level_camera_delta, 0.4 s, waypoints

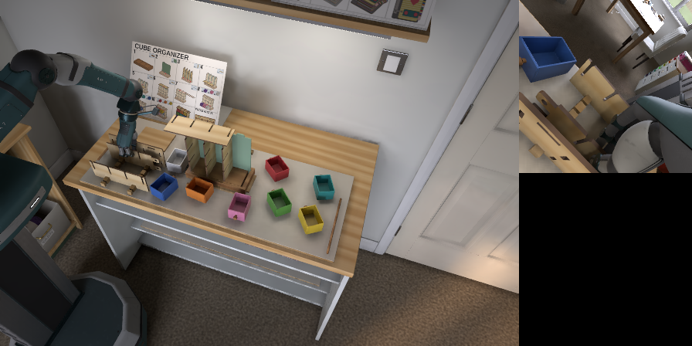R -441 1020 959, -5 98 20, -32 18 -93, 7, tips 15 36 124, 21 58 125, 4 58 125. Base. Camera 1108, 2 76 65, 100 -3 0

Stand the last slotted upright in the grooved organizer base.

R500499500500500500493t500504500i500495500m500495499 B500500500
